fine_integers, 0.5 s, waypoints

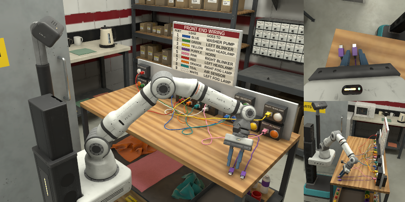R 380 -499 32, -52 -16 -84, -28 96 0, 26. Base. Camera -522 -926 748, 64 65 -41, 71 -70 0
38041,-49854,3214,3668,-25415,1139,2574,0,0,0

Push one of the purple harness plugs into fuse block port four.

37330,-50041,2122,3684,-25422,1157,2574,7,3,3
